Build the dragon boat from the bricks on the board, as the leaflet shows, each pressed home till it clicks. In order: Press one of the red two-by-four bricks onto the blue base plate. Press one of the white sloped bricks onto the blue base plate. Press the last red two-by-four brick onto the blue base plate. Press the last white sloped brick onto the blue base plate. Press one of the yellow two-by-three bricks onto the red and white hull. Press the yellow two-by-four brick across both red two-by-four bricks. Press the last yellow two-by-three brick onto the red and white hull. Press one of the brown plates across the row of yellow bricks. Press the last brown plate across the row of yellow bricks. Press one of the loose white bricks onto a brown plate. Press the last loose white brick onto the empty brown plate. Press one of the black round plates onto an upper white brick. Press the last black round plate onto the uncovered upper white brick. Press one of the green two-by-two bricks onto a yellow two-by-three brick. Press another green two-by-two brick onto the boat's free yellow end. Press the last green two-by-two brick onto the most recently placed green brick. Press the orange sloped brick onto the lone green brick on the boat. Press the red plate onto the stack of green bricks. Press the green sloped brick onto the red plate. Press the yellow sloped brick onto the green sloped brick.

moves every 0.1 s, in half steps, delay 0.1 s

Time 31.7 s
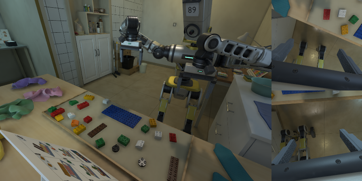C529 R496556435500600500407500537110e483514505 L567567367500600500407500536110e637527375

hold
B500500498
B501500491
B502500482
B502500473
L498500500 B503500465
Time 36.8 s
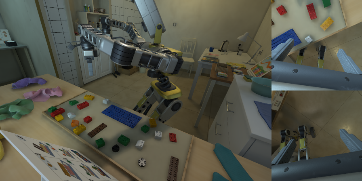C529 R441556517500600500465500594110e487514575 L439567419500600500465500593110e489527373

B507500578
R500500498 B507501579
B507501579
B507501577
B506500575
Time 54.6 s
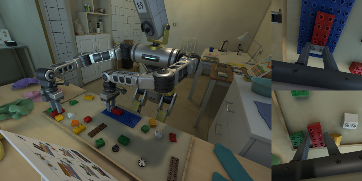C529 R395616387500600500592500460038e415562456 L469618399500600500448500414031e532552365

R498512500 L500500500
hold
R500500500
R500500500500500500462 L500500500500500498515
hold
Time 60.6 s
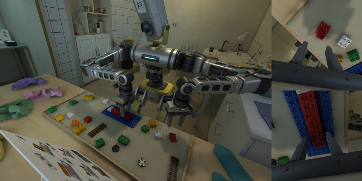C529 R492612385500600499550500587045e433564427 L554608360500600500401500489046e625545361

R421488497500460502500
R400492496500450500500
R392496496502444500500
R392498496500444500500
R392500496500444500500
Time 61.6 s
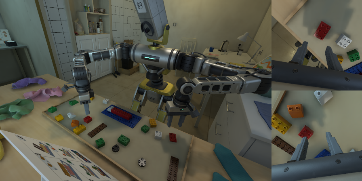C529 R437610383500600500457500590045e416556451 L553608360500600500401500489046e625545361

R411504498498452500500
R431502497499462502500
R452500498500474502500
R471500499500484500500
R485502500
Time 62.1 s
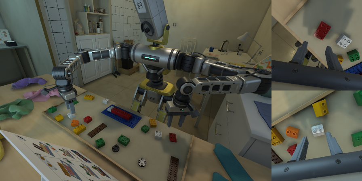C529 R417610382500600500428500569045e414555455 L553608360500600500401500489046e625545361

hold
R500500500500500502500
hold
hold
hold
R500522500
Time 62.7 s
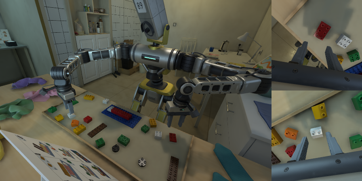C529 R416610382500600500426500568045e414555455 L553608360500600500401500489046e625545361

R500540500500498500500
R500540500
R500530500
R500516500
hold
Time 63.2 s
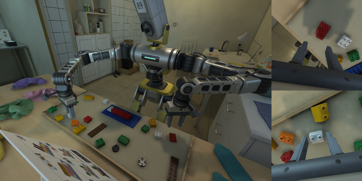C529 R416618382500600500426500567045e415558454 L553608360500600500401500489046e625545361

hold
R500500500500500500460
R500500500500500500460
R500500500500500500469
hold
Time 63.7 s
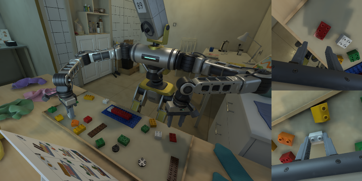C529 R416619382500600500426500567030e415558454 L553608360500600500401500489046e625545361

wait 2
R500482500
R504466499500502500500
R524466498500512500500
R549474498500522500500
R580480497500534500500
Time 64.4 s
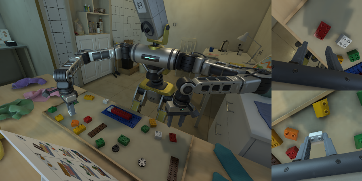C529 R419613382500600500430500572030e415556454 L553608360500600500401500489046e625545361

R602482495500546498500
R610484495500550498500
R613488497502552500500
R613490497502552500500
R613492497500552498500
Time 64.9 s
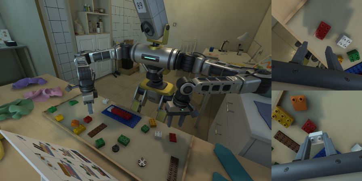C529 R448608381499600500468500595030e417556448 L553608360500600500401500489046e625545361

R613492497500552498500e530500447
R613494497500552500500
R612494495500552500500
R612496495500552498500
R613498497500552498500
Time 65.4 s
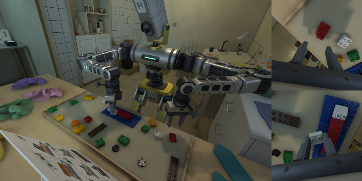C529 R479606380500600500516500599030e427557432 L553608360500600500401500489046e625545361

R608502496500550500500
R586508497500540500500
R560514500500528500500
R529516499500516498500
R508516498
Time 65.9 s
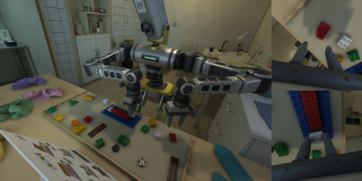C529 R502609379500600500550500586030e442560419 L553608360500600500401500489046e625545361

R500510500
hold
hold
hold
R500514500
R498526500
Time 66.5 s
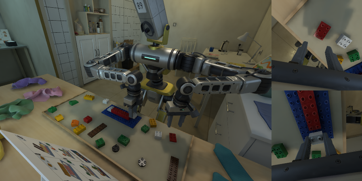C529 R502610379500600500551500586030e442561419 L553608360500600500401500489046e625545361

R496526501
R498520500
R500514500
R500510500
R498510500
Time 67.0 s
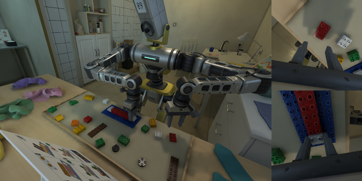C529 R502616379500600500551500586030e442564419 L553608360500600500401500489046e625545361

R500514500
R500518500
R500522500
R500520500
hold
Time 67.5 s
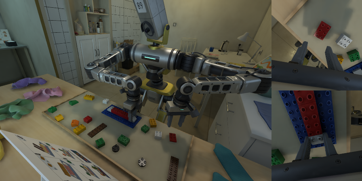C529 R502617379500600500551500586030e442565420 L554608360500600500401500489046e625545361

hold
R500510500
R500502500500500500515
R500500500
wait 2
R500496500
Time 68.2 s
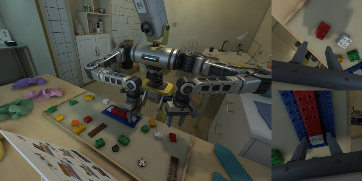C529 R502617379500600500551500586045e442565419 L553608360500600500401500489046e625545361

R500480500
R497464503 L498500500
R479468514500496500500 L489502507e490492492
R457478527500494500500 L477502514
R431488544500492500500 L462504522
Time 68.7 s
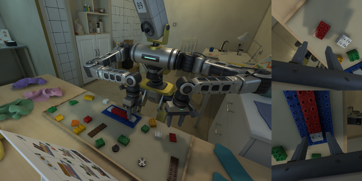C529 R500612380500600500550500587045e440562420 L553608360500600500401500489046e624545361

R413494557500490500500 L450506529
R406496561500490500500 L437506536
R406498563502488500500 L432506540
R406500563502488500500 L441506535e420494470
R406502561500490502500e450494605 L453506528e437496481
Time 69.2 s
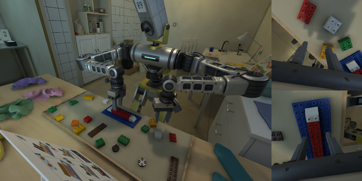C529 R477609395500600499542500591045e421560441 L538610369500600500401500490046e607545351

R406502561500490502500 L467504518
R406502563502488500500 L480502511
R406500563502488500500 L489498507
R406502561500488502500 L497500503
R406504561500490502500
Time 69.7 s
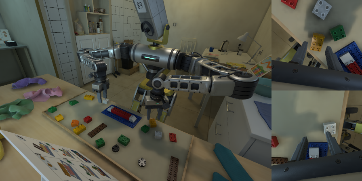C529 R451610413501600500532500595045e411556473 L530611374500600500401500489046e596544348

R410504560500490500500
R422502550502490500500
R437502538502492500500
R459502527500494502500
R475502516
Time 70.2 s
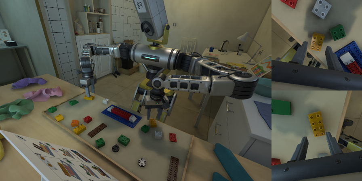C529 R429610427501600500523500597045e413551498 L530611374500600500401500489046e597544348

R487500507
hold
hold
hold
L500520500
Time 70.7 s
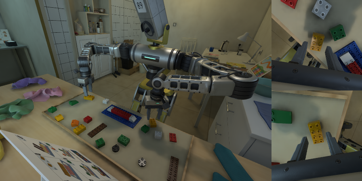C529 R426611430500600500522500598045e414550501 L530611374500600500401500489046e597544348

L500540500
L500540500
L500528500
L500516500
hold
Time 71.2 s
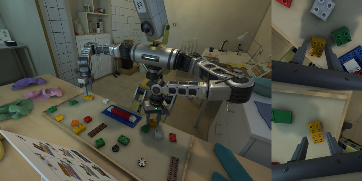C529 R426611429500600500522500598045e414550501 L530619374500600500401500489046e596548348

hold
L500498500500500500460
L500498500500500500460
L500500500500500500466
hold
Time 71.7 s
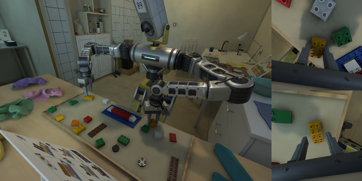C529 R426611429500600500522500598045e414550501 L530619374500600500401500489031e596549348

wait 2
L500482500
L496466501500496500500
L479462505500482500500
L457466511500466500500
L430470515500444500500e419482491
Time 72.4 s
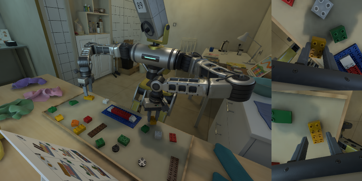C529 R426610429500600500522500598045e414550501 L528613374500600500401500483031e594546348

L410472520500426500500
L401474523500420500500
L405482524500422500500
L424494519500438502500
L448506513500456502500
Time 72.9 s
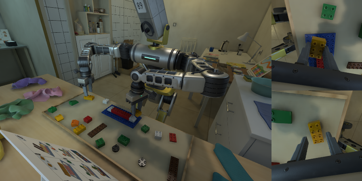C529 R426611429500600500522500598045e414551501 L505606380501600500432501427031e568543347

L473514507499476502500
L492516502
L500510500500500500500
hold
hold
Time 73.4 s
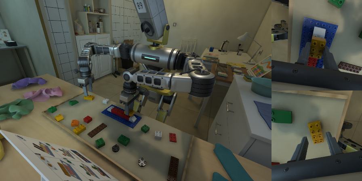C529 R426611429500600500522500598045e414551501 L497609382500600500449500414031e561545349

hold
L502508500
L502516500
L500516500
L500512500
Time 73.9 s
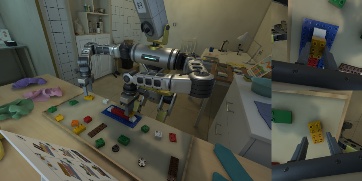C529 R426611429500600500522500598045e414551501 L498611382500600500449500414031e561546349

L500512500
L500516500
L500522500
L500528500
L500524500502500500500
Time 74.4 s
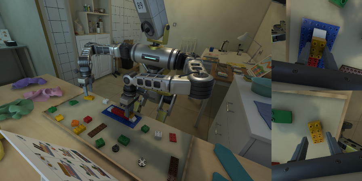C529 R426610430500600500522500598045e414550501 L498613382500600500449500414031e561547349

hold
hold
R498522499
R498540499
R498540499 L500512500
R498530499 L500502500
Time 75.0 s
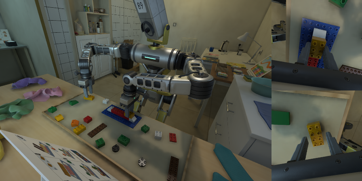C529 R426615430500600500522500598045e414551500 L497613382500600500449500414031e561547349

R500516498 L500500500
hold
hold
R500500500500498500460 L500500500500500500515
R500500500500498500460
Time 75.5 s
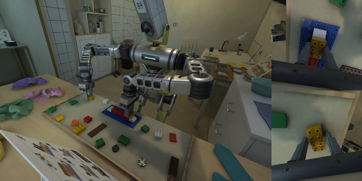C529 R425619429500600500522500598045e414553500 L497612382500600500449500414031e561547349

R500500500500500500469
hold
hold
hold
R500482500 L500480500
R503466497 L503464495500500500540
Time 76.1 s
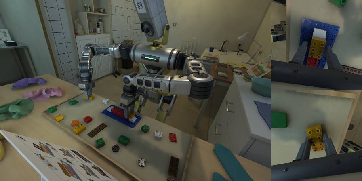C529 R425619429500600500521500598030e414552500 L498612382500600500449500414046e561547349

R517464487500504500500 L515468478500500500540
R539470474500506498500 L531482457500498500540
R564474457500510500500e486502437 L547492433500496500524
R582474447500514500500e486508413 L559500413500494500500
R588476441500514500500e490514402 L565504405500494500500
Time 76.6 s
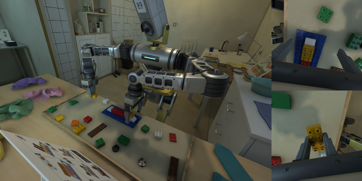C529 R436610422500600500527501596030e412552493 L505606370500600500450500413110e571544347

R590480440500514500500e498514391 L567506405500494500500
R592482440500514500500 L565506405500494500500
R592484440500514498500 L565508405500494498500
R590486438500514498500 L565510405500494498500e561498512
R590486438500514500500 L566510407500494500500e550496512
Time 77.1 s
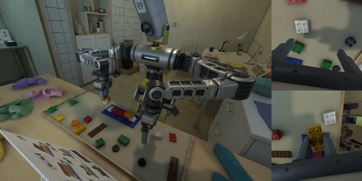C529 R461604405500600500540500592030e413556462 L523608343500600500455500410110e593545348

R592490440500514500500 L566508407498492500500
R589494443500514500500 L564510408
R571500453498512499500 L554508420500496498500
R549508467498508499500 L543508440500496500500
R525516484 L527504460498496500500
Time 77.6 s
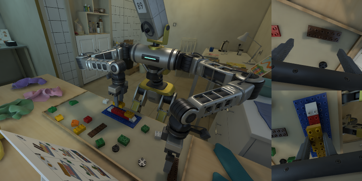C529 R483603390500600500551500586030e425557434 L540610320500600501460501408110e604545350

R507516494 L517502475
R500510500 L507500488
hold
hold
R498500500
hold
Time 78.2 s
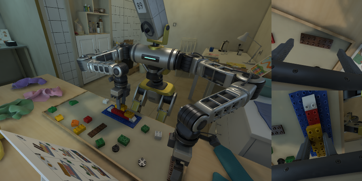C529 R485605389500600500551500586030e427558432 L543611315500600500461500408110e605546351

hold
R500514500
R500526500
R501526498
R501520498
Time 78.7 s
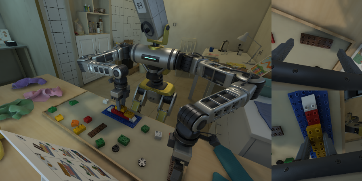C529 R485608389500600500551500586030e428560432 L543611315500600500461500408110e605546351

R502514500
R500510500
R500512500
R500518500
R500524500
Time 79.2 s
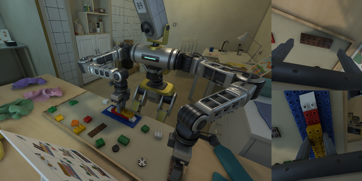C529 R485612389500600500551500586030e428562432 L543610315500600500461500408110e605546351

R500530500
R500526500 L500502498
R500526500500500500500
hold
hold
R500514500
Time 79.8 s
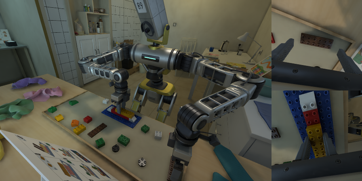C529 R486613389500600499551501586030e428562432 L543611315500600500461499408110e605546351

R500502500500500500515
R500500500
hold
hold
R500496500
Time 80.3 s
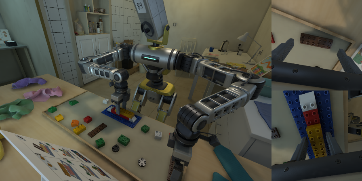C529 R486613389500600500551501586045e428562432 L543611315500600500461500408110e605546351

R500480500
R498464499500498500496
R485464489502486500500
R466472478502470500500
R443484463500450500500
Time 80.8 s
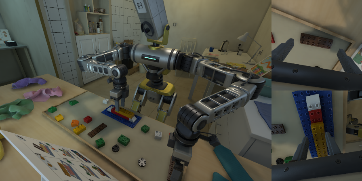C529 R483606387500600500544500590041e427559432 L543611315500600500461500408110e605546351

R426494450500434500500
R420504446500426500500
R419510446500424500500
R419512446498424500500
R419512446498426500500
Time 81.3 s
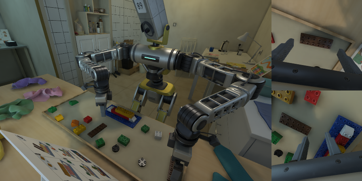C529 R462606374500600501482500598041e425555435 L543611315500600500461500408110e605546351

R420514446500426500500
R423516447500426500500
R433514455498436500500
R448512466499450502500
R465508476499466502500
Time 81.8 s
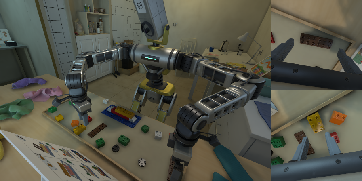C529 R442609360501600500426500568041e427554431 L543611315500600500461500408110e605546351

R480506484498480500500
R490504494498490500500
R498502499
hold
hold
R500510500
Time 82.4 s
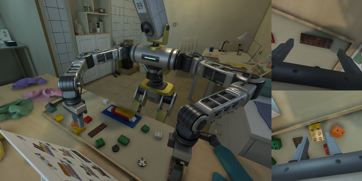C529 R438611358500600500418500557041e429554429 L543611315500600500461500408110e605546351

R500522498
R500528498
R500528500
R500526500
R502520500
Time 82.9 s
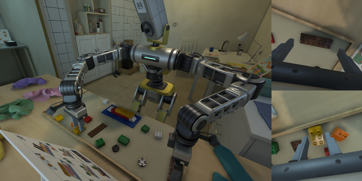C529 R438616357500600500418500557041e429557429 L543611315500600500461500408110e605546351

R502510500
R500504500
hold
R500500500500500500460
hold
